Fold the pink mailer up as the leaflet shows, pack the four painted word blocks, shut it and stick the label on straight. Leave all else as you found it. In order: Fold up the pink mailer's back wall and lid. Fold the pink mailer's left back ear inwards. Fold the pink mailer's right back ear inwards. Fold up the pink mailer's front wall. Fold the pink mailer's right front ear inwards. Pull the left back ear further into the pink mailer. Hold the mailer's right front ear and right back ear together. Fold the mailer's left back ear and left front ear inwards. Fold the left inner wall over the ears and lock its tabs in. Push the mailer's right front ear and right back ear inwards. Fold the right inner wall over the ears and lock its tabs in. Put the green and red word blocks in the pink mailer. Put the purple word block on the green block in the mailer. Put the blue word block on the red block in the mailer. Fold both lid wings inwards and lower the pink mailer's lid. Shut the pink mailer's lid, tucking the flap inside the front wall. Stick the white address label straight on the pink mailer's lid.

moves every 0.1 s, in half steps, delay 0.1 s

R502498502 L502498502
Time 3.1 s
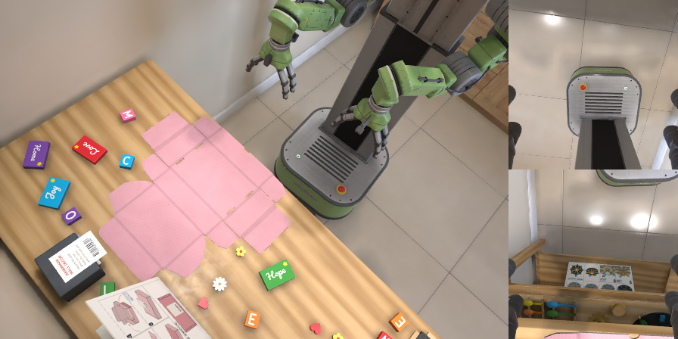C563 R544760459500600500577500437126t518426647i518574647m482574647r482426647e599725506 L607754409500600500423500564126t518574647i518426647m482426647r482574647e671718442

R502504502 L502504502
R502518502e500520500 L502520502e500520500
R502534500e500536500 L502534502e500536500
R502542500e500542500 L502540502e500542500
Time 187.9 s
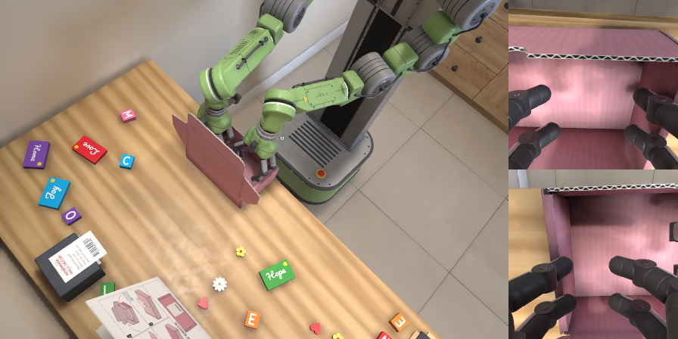C563 R503768408500600500572500431039t519472647i518526646m482526646r482473646e546703472 L531770388478595478572501431066t518540647i518458647m482462647r482537646e612722440

L521456492489500509500
hold
hold
hold
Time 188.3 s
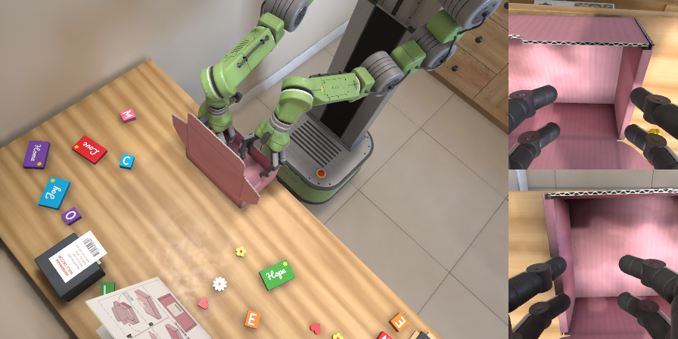C563 R503768408500600500572500431044t519470647i518530647m482530646r482471647e546702472 L534764387474593473572500431061t518538646i518461646m482462647r482537646e616723441

hold
hold
hold
R505496506
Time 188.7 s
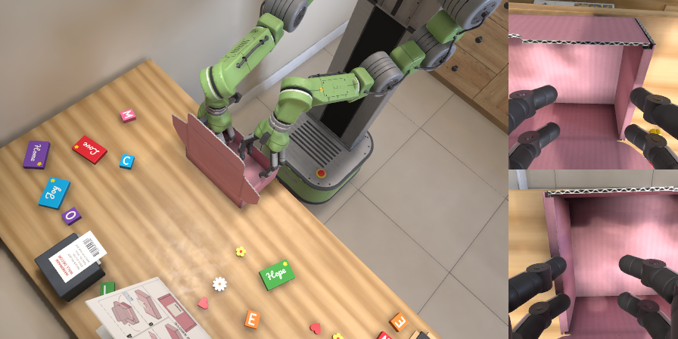C563 R503767408500600500572500431044t519470647i518530647m482530646r482471647e546703472 L534764387474593473572500431061t518538646i518462646m482462647r482537646e616723441

R505494507 L500500502
hold
hold
hold
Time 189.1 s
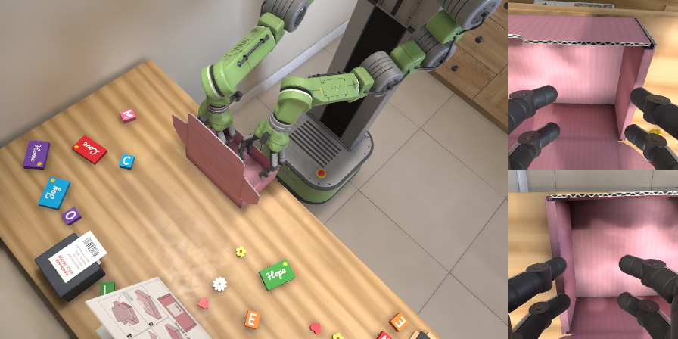C563 R503767408500600500572500431044t519470647i518530647m482530646r482471647e546703473 L534764387474593473572500431061t518538646i518462646m482462647r482537646e616723441

R468498524493496505500t500496500i500504500m500504500r500496500 L523500487500484500500t500504500i500496500m500496500r500505500
R433498546485492512500t500491500i500509500m500509500r500490500 L545500473500470500500t500509500i500491500m500490500r500511500
R416500558481490514500t500486500i500514500m500514500r500485500 L554500466500462500500t500514500i500486500m500485500r500515500
R418498556481490514500t500484500i500517500m500517500r500483500 L552500466500462500500t500516500i500483500m500483500r500517500
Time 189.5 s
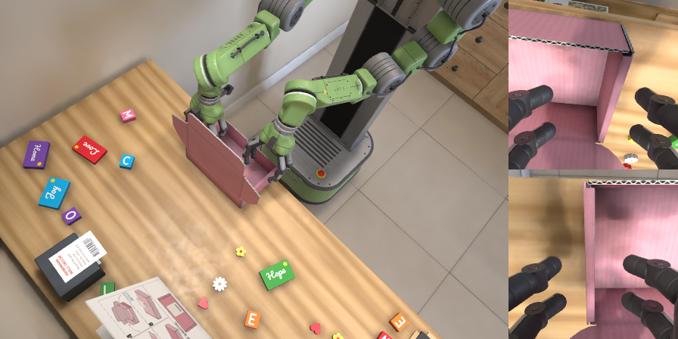C563 R492767415494599491575499434061t519461647i518538647m482538647r482462647e544710481 L541764382479593469583501444078t518547647i518453647m482453647r482547647e619724441

R418498554481490514500t500483500i500518500m500518500r500482500 L552502466500462500500t500514500i500485500m500485500r500515500
R418498554481492514500t500483500i500518500m500518500r500482500 L554502464500464498500t500509500r500509500
R418500554481492514500 L554502464500464498500
R418500554482490516500 L554502464498462500500t500501500
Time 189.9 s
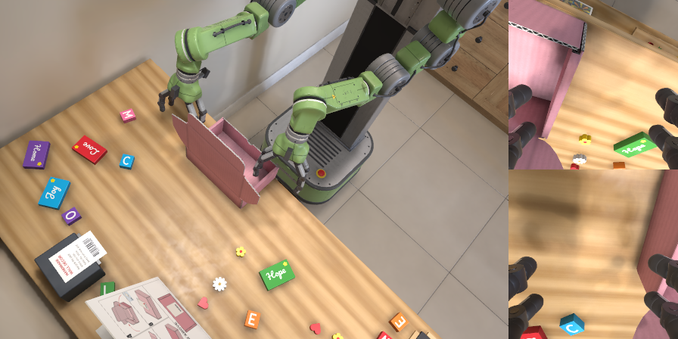C563 R474766426486596477580498439103t519440647i518559647m482559647r482441647e540716491 L552765374488593465595500468106t518561647i518439647m482439647r482561647e622724440

R418500554482490516500 L554500466498462500500
R418498554482490516500 L554502466500464498500
R418498554481492514500 L552502464500464498500
R423498551483492514500 L552500462500462500500
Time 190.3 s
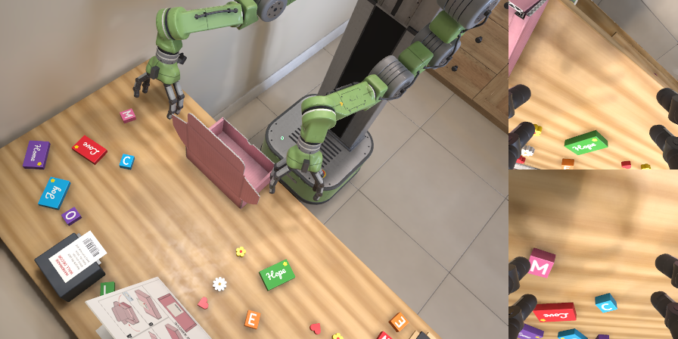C563 R456767436478591464584499446106t519439647i518561647m482561647r482439647e534720500 L563765367498593463600500494107t518562647i518439647m482438647r482561647e624723438

R451496532489494509500 L554500464500462500500
R483498512 L554502464500462500500
L554502464500464498500
R504496500500502502500 L554502464500464498500
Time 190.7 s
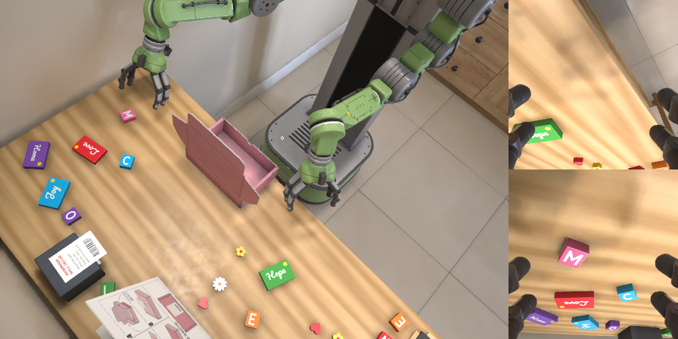C563 R449766440476588459586499448106t519439647i518561647m482561647r482439647e532720503 L576766358510593464597500525107t518562647i518439647m482438647r482561647e625722434

R504496500 L556500463500462500500
L551500466498466500500
L532500478498478500500
hold
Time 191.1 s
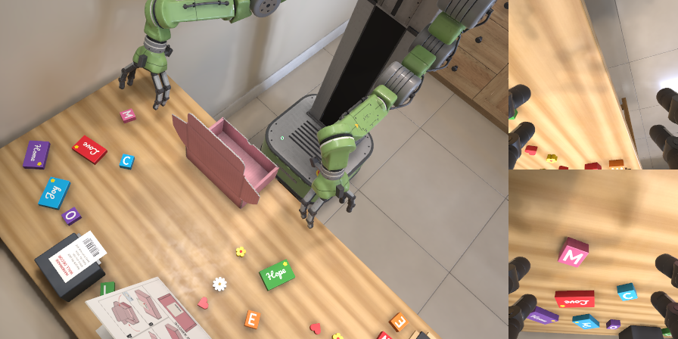C563 R449766440475588459585500448106t519439647i518561647m482561647r482439647e532720503 L584766352516593466590500544107t518562647i518439647m482438647r482561647e626720430

hold
hold
hold
hold
R502500498 L502500500
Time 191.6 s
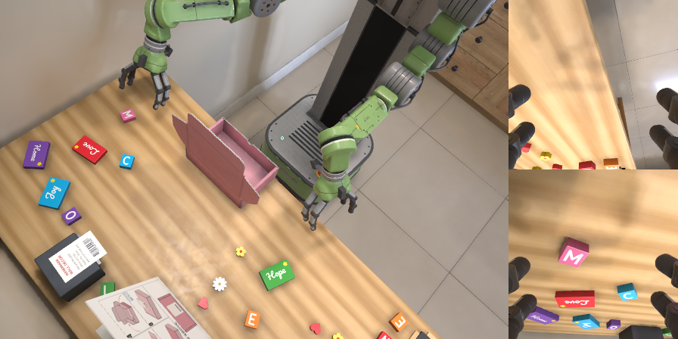C563 R449766440475588459585500448106t519439647i518561647m482561647r482439647e532720503 L584766352517593466590500544107t518562647i518439647m482438647r482561647e625720430

hold
hold
hold
hold
R502498502 B505500500
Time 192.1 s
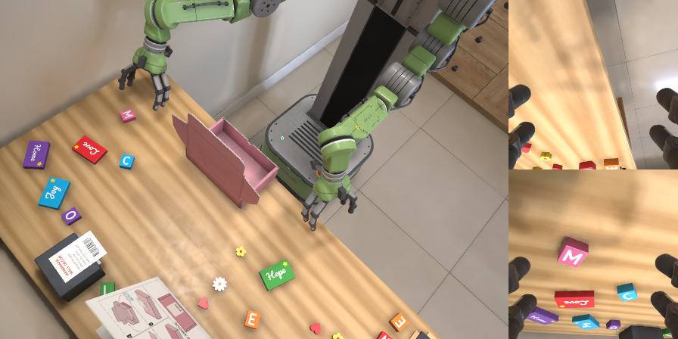C563 R449766440475588459585500448106t519439647i518561647m482561647r482439647e532720503 L584767352517593466590500544107t518562647i518439647m482438647r482561647e625720430

B514500500
B524500500
L495504494 B533500500
B540500500
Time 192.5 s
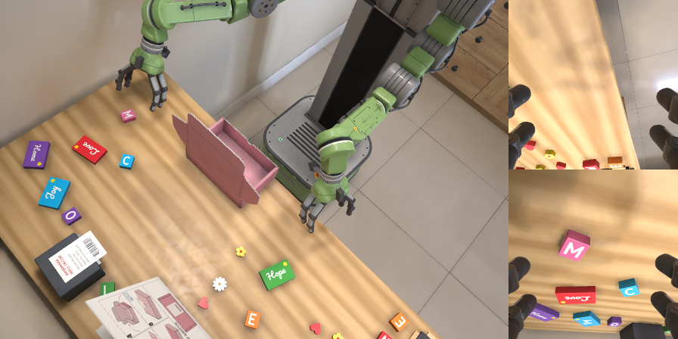C563 R445766436475588459585500448106t519439647i518561647m482561647r482439647e525720497 L580766348516593466590500544107t518562647i518439647m482438647r482561647e619720423

B546500500
B549500500
B550500500
B548500500
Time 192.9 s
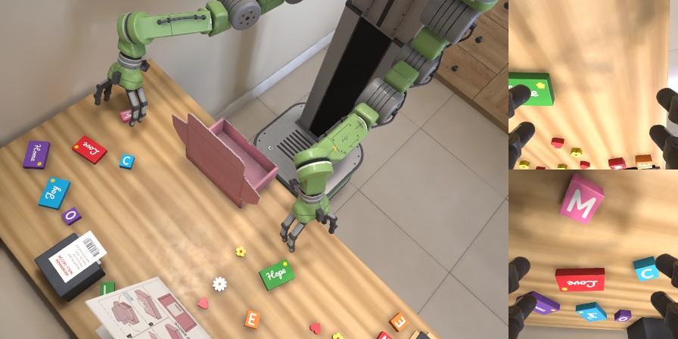C563 R430767421475588459585500448106t519439647i518561647m482561647r482439647e511720483 L565767333517593466590500544107t518562647i518439647m482438647r482561647e605720409

B545500500
B540500500
B533500500
B524500500
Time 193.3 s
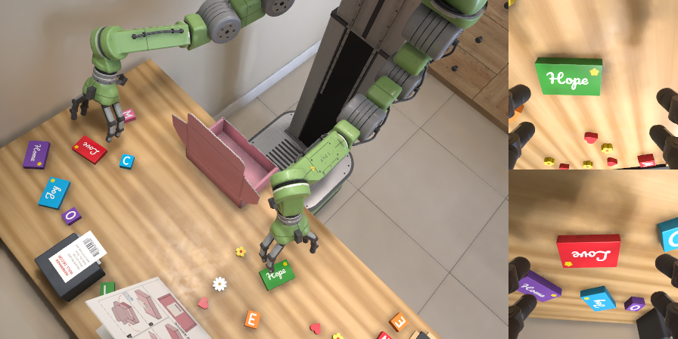C563 R416767407475588459585500448106t519439647i518561647m482561647r482439647e500720471 L551767319517593466590500544107t518562647i518439647m482438647r482561647e593720398

B514500500
hold
hold
hold
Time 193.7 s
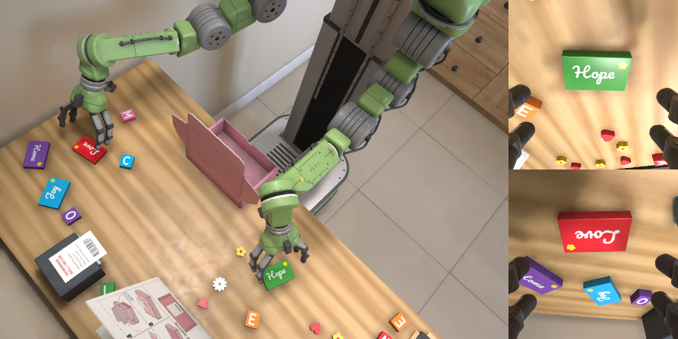C563 R414766405475588459585500448106t519439647i518561647m482561647r482439647e497720469 L549766317517593466590500544107t518562647i518439647m482438647r482561647e591720395

hold
hold
hold
hold
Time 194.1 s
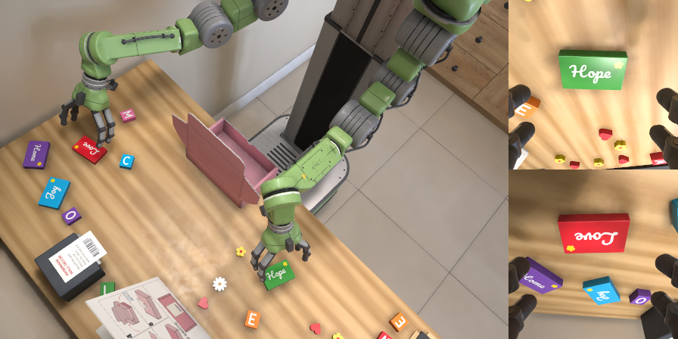C563 R414767405475588459585500448106t519439647i518561647m482561647r482439647e497720468 L549766317517593466590500544107t518562647i518439647m482438647r482561647e590720395

hold
hold
R499526492t499501500i500499500r500501500 L511528491t500498500i500501500m500501500r500499500
R494556481498500502500t499503500i500498500m500498500r500502500 L516558480t500497500i500502500m500502500r500498500
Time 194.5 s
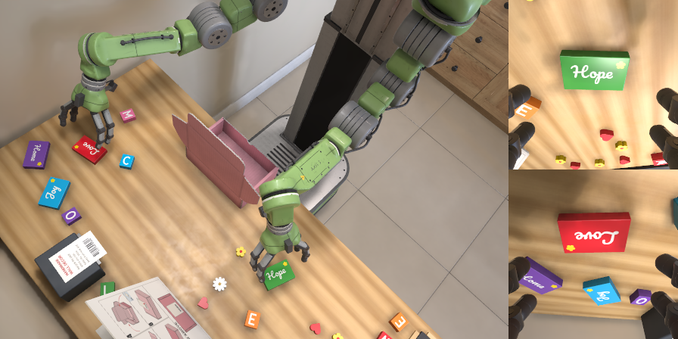C563 R414767405475588459585500448106t519439647i518561647m482561647r482439647e497720468 L549767317516593466590500544106t518561647i518439647m482438647r482561647e591720395

R491572475t500504500i500497500m500496500r500503500 L517574474t500497500i500504500m500503500r500497500
R489568475t500509501i500488502m500487502r500512502 L513570474t500491501i500513502m500512502r500487502
R492552483t501500500i500498500m500498500r500502500 L512554481t500501500i500502500m500501500r500498500
R497532490t500505500i500490500m500490500r500510500 L511534489t500495501i500509501m500509501r500490501
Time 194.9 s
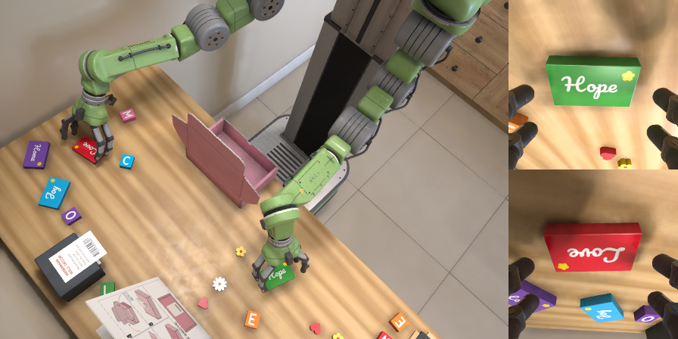C563 R411782399475588459585500448092t518446648i518553648m482553648r482446648e494719465 L552783311517593467590499544092t518555647i518447648m482446648r482553648e591724392

R502512496t500496499i500505499m500506499r500495499 L508514497t500504500i500495499m500496499r500505499
Rm500506499 Lt500502499i500495499m500496499
Ri500508499 L502500502i500493499r500507499
Rt500504499i500499499m500498499r500502499 Lt500496499i500501499m500501499r500499499
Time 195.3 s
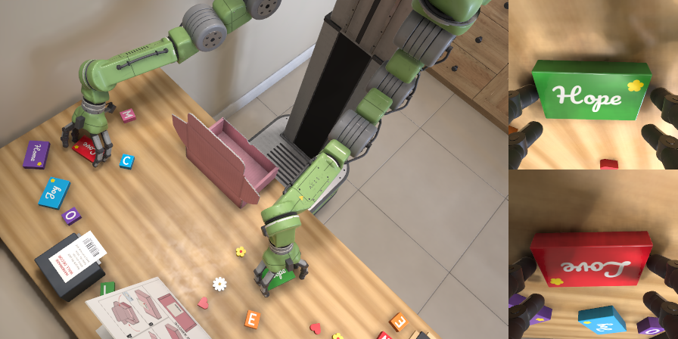C563 R411784399475587458585500448099t519442647i518557647m482557647r482443647e493718464 L553785311517593466590500544098t518558647i518444647m482443647r482556647e592725392

Rt500509500i500491500m500491500r500509500 Lt500492500i500509500m500508500r500491500
R502498502i500489500m500489500r500511500 Li500511500m500511500r500489500
Rt500503500i500495500m500494500r500505500 Lt500497500i500505500m500505500r500495500
Ri500495500m500496500r500504500 L504498502i500504500m500504500r500496500
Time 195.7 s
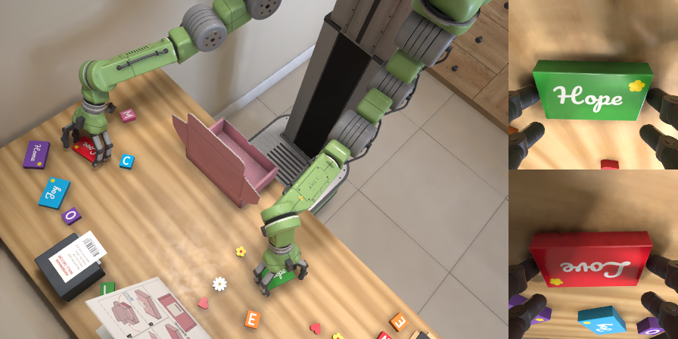C563 R411784399474587458585500448084t519450647i518550647m482548647r482452647e493719464 L553785310517593466590500544084t518551647i518451647m482451647r482548647e592725392

Ri500499500 Li500501500
Rt500502500 Lt500497500
Rt500504501i500493500m500493500r500506500 Lt500496500i500508500m500507500r500493500
Rt500514500i500478499m500479498r500520498 Lt500485500i500523498m500522498r500478498
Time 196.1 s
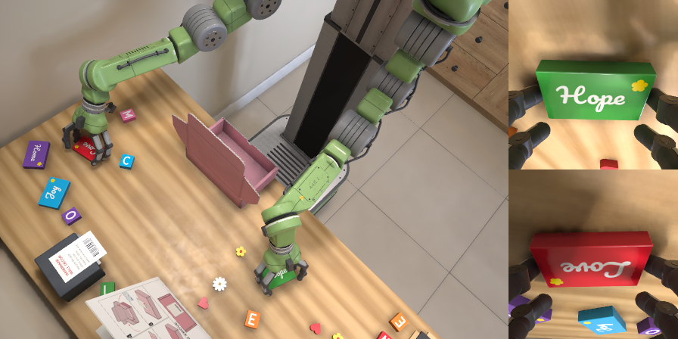C563 R411784399474587459585500448083t519450647i518549647m482545647r482455647e493719464 L553785310517593466590500544082t518550646i518452647m482454647r482545647e592725392

Rt500522498i500465495m500468494r500532494 Lt500477498i500536494m500533494r500467494
Rt500518499i500473497m500480497r500520497 Lt500482499i500527496m500520496r500480496
Rt500512499i500481498m500499500r500501500 Lt500488499i500518498m500499500r500501500
Rt500508500i500487499m500513503r500487503 Lt500492500i500513499m500485503r500515503
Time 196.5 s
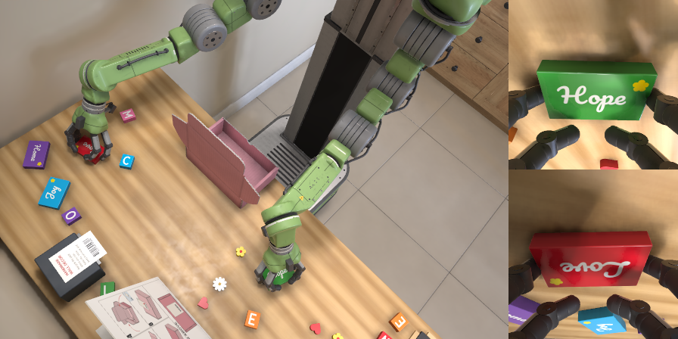C563 R411784399474587458585500448080t519451647i518547647m482522644r482477644e493718464 L553785310517593466590500544079t518550646i518454647m482477644r482523644e592725392

Rt500505500i500491500m500516503r500484503 Lt500495500i500509500m500483503r500517503
Rt500504500i500494500m500513502r500486502 Lt500496500i500506500m500486502r500514502
R504492504t500502500i500497500m500511501r500489501 L500492504t500498500i500503500m500489501r500511501
R512458515t500501500i500498500m500508500r500492500 L494456517t500499500i500502500m500492500r500508500
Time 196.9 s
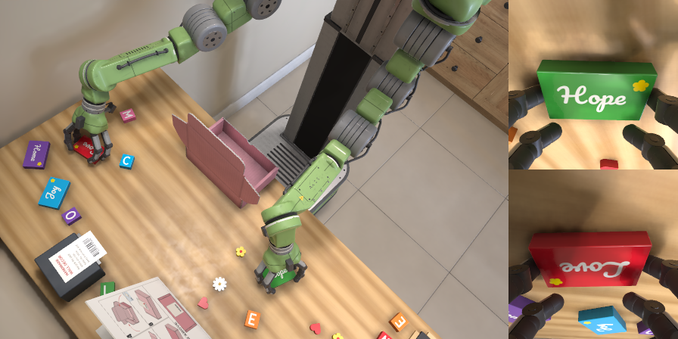C563 R411784399475587459585500448081t519450646i518548647m482537647r482461647e493719464 L553784311517593466590500544081t518550646i518453647m482461647r482539647e592725392

R521422530i500498500m500506500r500494500 L490418535500502500500i500501500m500494500r500506500
R541410540502502500500t500501500i500499500m500504500 L494402555500510500500t500500501
R562422545502504498500t500501500m500503500r500497500 L504412572500518500500i500501500m500497500r500503500
R579448543504506496500i500498500m500501500r500499500 L516430587500526500500t500497500i500504500m500501500r500499500
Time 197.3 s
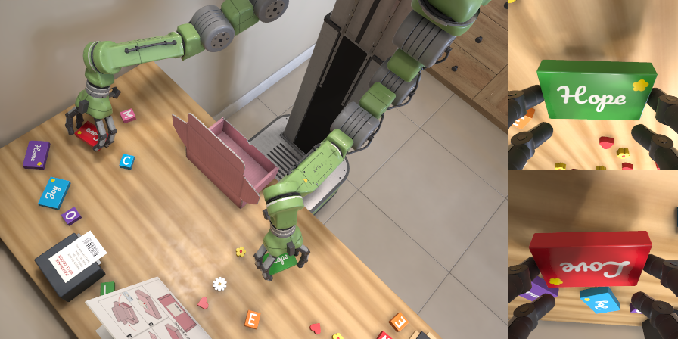C563 R419768406474588460584501446083t519450646i518548647m482543647r482456647e502724470 L551767321514592464593501537083t518552647i518452647m482455647r482544647e595722400

R591470542505508493500t500503500i500494500m500497500r500503500 L525446596502534500500t500493500i500508500m500506500r500494500
R597482541507508493500t500505500i500492500m500494500r500506499 L527456600502538498500t500491500i500512500m500510500r500490500
R597484543507508493500t500506500i500492500 L525460598502538498500t500493500i500511500m500508500r500492500e552514567
R597486543507508493500t500508500i500491500m500494500r500506500 L515466597502538498500t500491499i500512499m500505499r500495499e545520555
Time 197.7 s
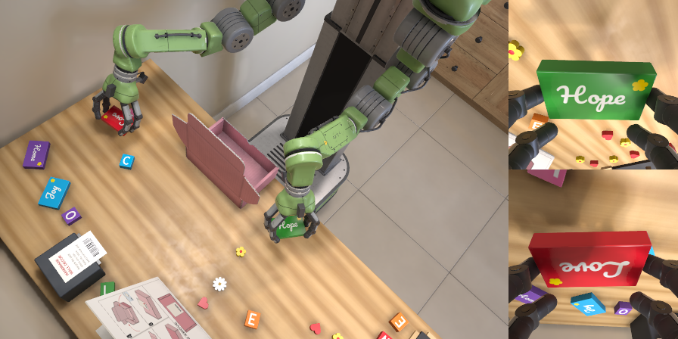C563 R438763415474590465581500441081t519450646i518547647m482539647r482460646e516731477 L556757341504592462599501512080t518550647i518453647m482463647r482537647e607725415

R599486541505508493500t500506500i500492500m500498500r500502500 L498476593502540498500t500493500i500509500m500500499r500499500e537518544
R599486541507508493500t500505500i500494500m500501500r500499500 L472492590502540498500t500494500i500508500m500497500r500503500
R599486541507508493500t500504500r500497500 L451502584504538500500t500495501i500507500m500496501
R597488543507508493500i500495500m500503500r500497500 L435510582504538500500t500496500i500506500m500496501r500504500
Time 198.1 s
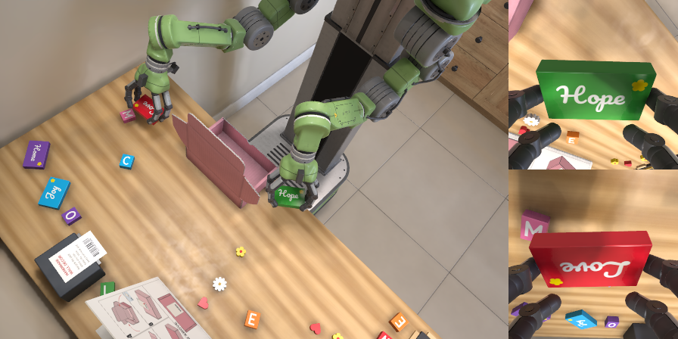C563 R458760424475592470577500436081t519450646i518548647m482538647r482461646e531734484 L551754360494592462599500484081t518550647i518453647m482462646r482537646e613728423

R597488543507510493500 L428514579502540500500m500497500r500503500
R599486543507510493500t500503500i500496500m500502500r500498500e563500541 L424516579500540500500t500496500i500505500r500503500
R593486540505508493500m500502500e557500540 L424516579500540502500t500497500m500498500
R559492525 L424516579502540502500r500502500
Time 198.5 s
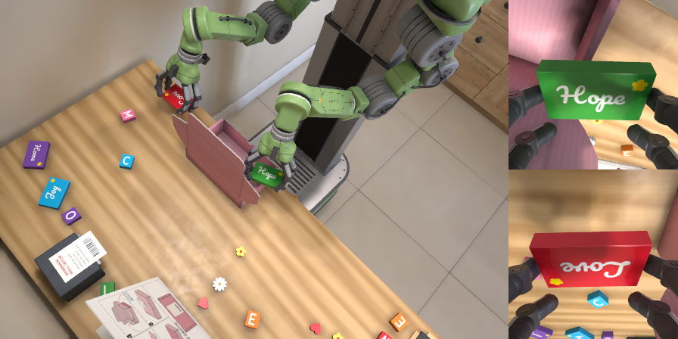C563 R478758433476594475573501431082t519450646i518548647m482540647r482459646e545734493 L535758376484592465590500457081t518550646i518452647m482459647r482540646e610729425

Rr500499500 L424516579502540500500i500505500
R504500502 L424516577502540500500
R500500500502500498500 L428514573502538502500m500499500
L455508547500524502500
